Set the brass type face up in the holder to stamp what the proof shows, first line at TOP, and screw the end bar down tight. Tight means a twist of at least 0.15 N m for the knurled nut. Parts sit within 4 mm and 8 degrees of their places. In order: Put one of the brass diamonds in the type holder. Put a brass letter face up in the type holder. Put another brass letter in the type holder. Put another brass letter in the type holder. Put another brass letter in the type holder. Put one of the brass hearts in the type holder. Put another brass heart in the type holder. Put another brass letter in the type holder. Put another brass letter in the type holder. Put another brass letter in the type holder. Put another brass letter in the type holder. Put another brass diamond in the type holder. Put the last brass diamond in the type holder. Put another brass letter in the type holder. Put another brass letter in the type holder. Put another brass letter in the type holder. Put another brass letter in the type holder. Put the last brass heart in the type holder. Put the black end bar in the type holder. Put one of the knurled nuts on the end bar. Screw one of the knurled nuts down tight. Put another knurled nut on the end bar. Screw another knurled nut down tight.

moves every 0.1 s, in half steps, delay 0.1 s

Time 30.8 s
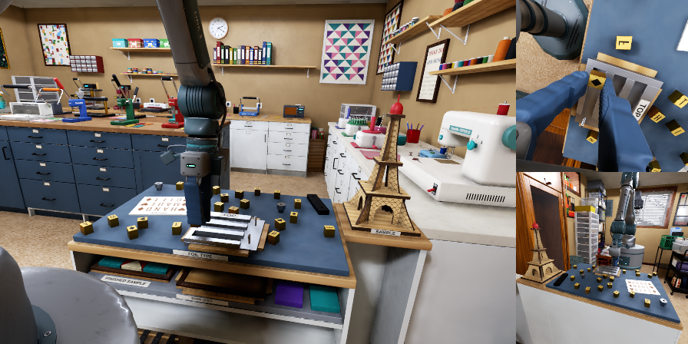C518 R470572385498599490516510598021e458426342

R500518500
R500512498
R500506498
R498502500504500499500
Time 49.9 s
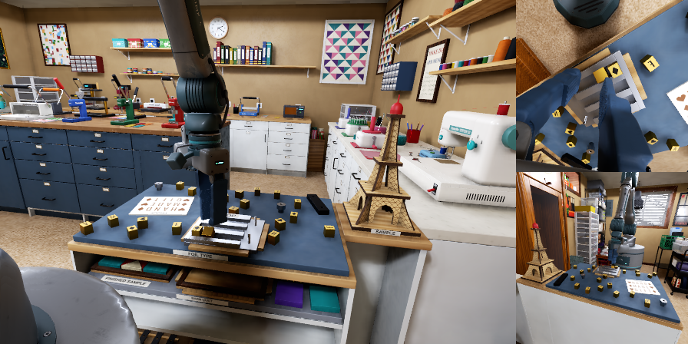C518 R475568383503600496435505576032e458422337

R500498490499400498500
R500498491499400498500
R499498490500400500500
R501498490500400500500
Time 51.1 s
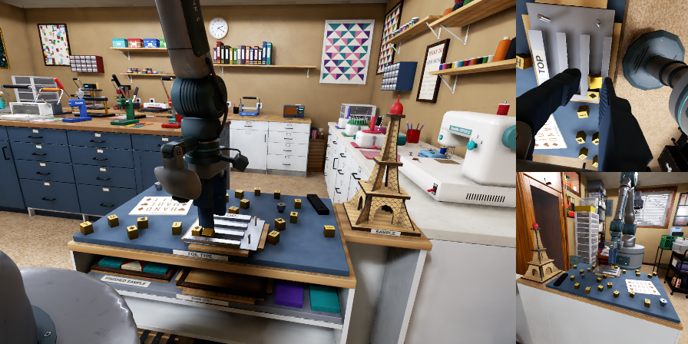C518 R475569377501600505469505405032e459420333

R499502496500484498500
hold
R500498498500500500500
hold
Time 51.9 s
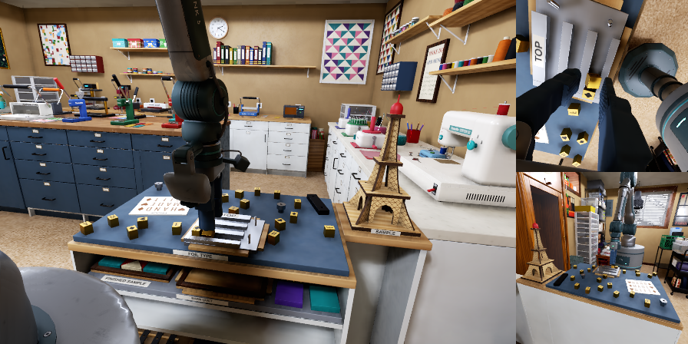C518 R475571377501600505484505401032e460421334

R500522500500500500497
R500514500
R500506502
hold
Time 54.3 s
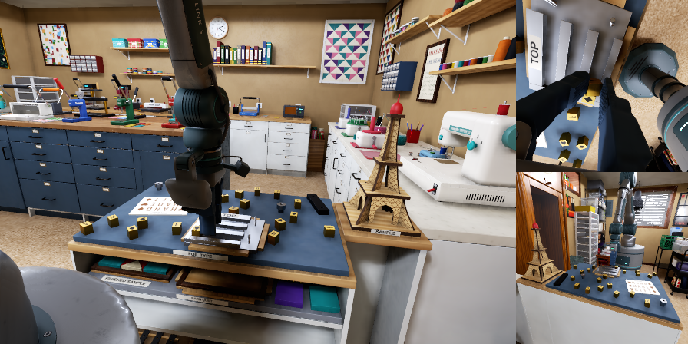C518 R475573378501600505484505401020e461422337

R498464500
R487468510496500501500
R474482527490500502500
R457492548482500503500
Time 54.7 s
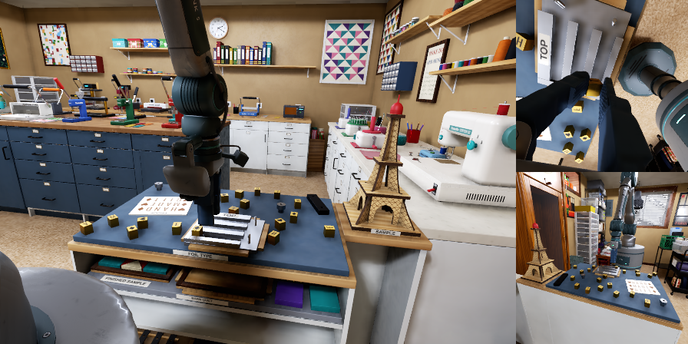C518 R473568379501600503484503401020e459420333

R443494562476500504500
R438496567474500504500
R440498565474500504500
R448502555479500506500
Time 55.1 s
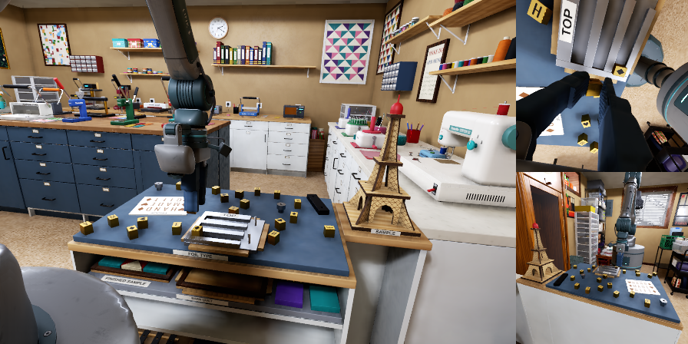C518 R462567393498599485484485402020e453426344

R459508545485500505500
R471514531490500504500
R481518519494500503500
R491526508
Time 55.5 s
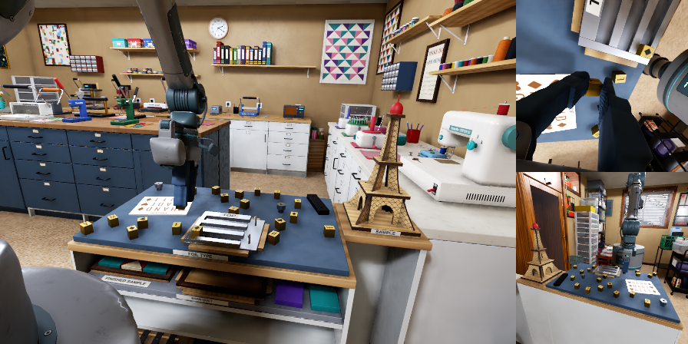C518 R453570402496596473485473405020e449435355

R498534500500500500500
R502530498
R502522498
R502512498
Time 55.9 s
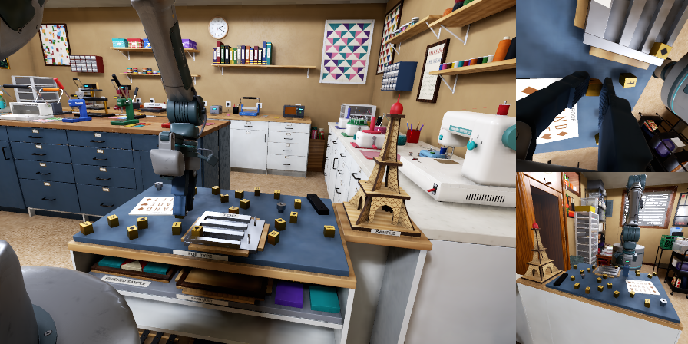C518 R453577403496596472485472405020e449440360

R502506498500500500507
hold
R502498498
hold
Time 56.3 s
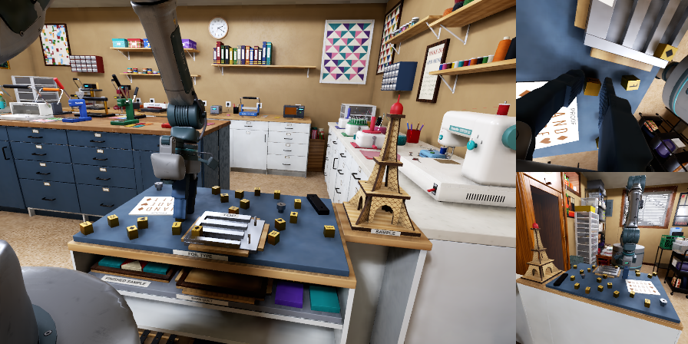C518 R453579403496596472485472405027e449442361

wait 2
R500498498
R500496498500500502503
R500490498
R501482496
R501470496
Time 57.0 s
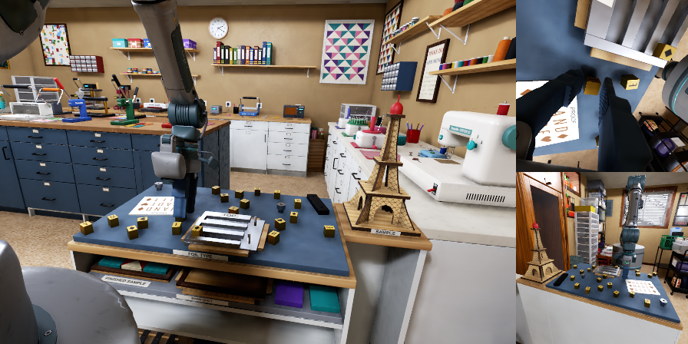C518 R453578403495596472485472405030e449441361

R501462496502500500500
R502472498507500507500
R501490496513502518500
R504498497519504529500
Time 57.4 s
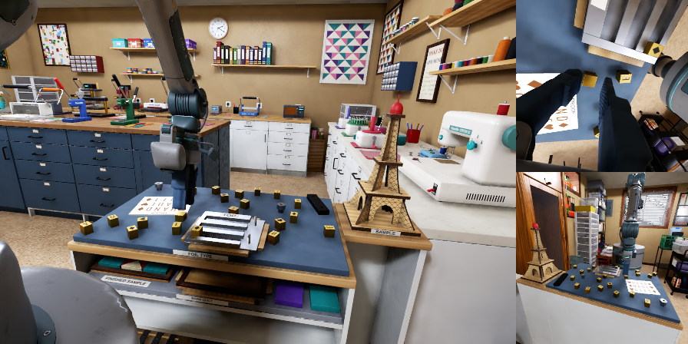C518 R453572402492597476486475404030e450437357

R504498497525504539500
R504496499527506542500
R506496499527506540500
R506496499524504534500
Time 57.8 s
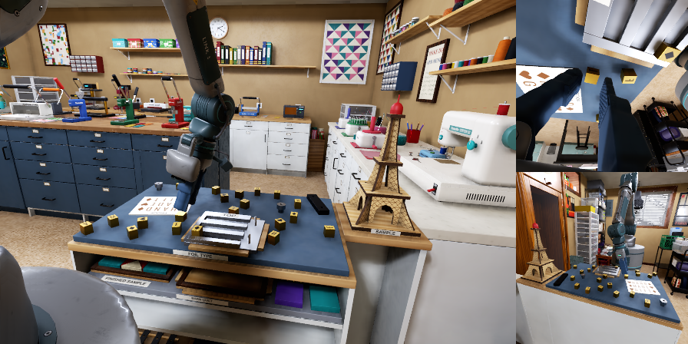C518 R453572403465593494487489402030e459434353

R504496497519504529500
R500494500516502522500
R500496500510502515500
hold
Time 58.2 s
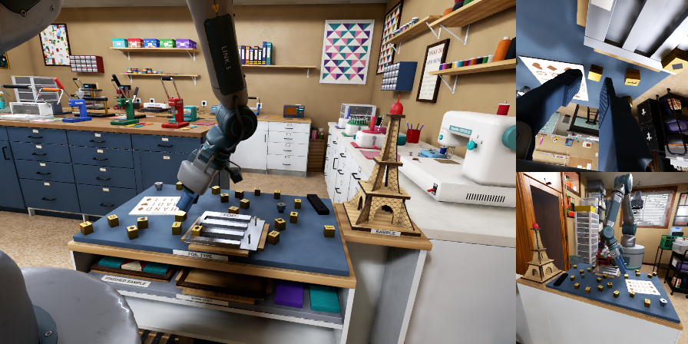C518 R454571403448585507486499401030e468436351

R500498498
hold
hold
R488514500
R478530499
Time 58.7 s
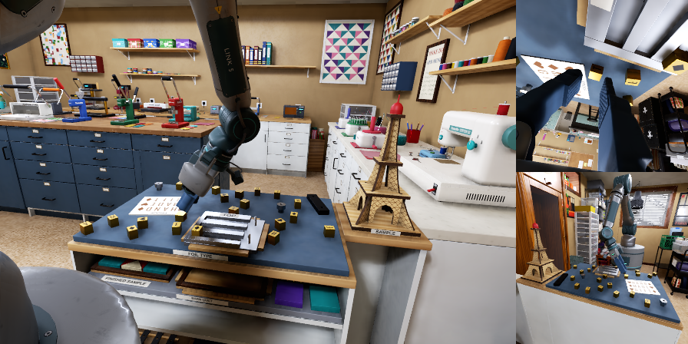C518 R454572403446584508485500401030e470436351

R476534500
R480526501500500500496
R488518502
R495508505
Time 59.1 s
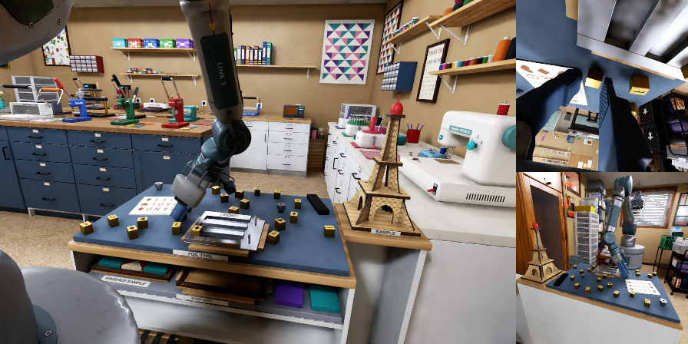C518 R450579403446584507486500401029e468440355

hold
hold
R500496498502500500473
hold
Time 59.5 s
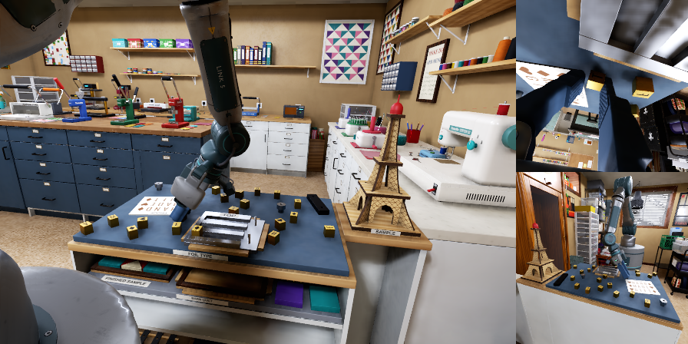C518 R449579404446584508485500401022e468441356

R500498498
hold
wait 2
R500488498
R500480498500500498500
